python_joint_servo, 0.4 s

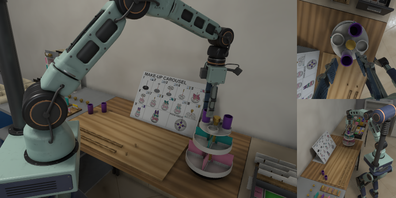R joints -12 36 -3 75 1 68 26, 603 101 275, 1 0 -100, -29 -96 0, 54. Torso joints 368. Base. Camera 159 -562 639, 25 88 -40, 97 -26 5
arm.servo_j([-0.204, 0.637, -0.044, 1.309, 0.023, 1.189, 0.455])
arm.gripper.move(0.054)
torso.move(0.368)
base.move(0.000, 0.000, 0.000)

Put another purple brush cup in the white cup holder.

arm.servo_j([-0.265, 0.564, -0.029, 1.343, 0.013, 1.225, 0.491])
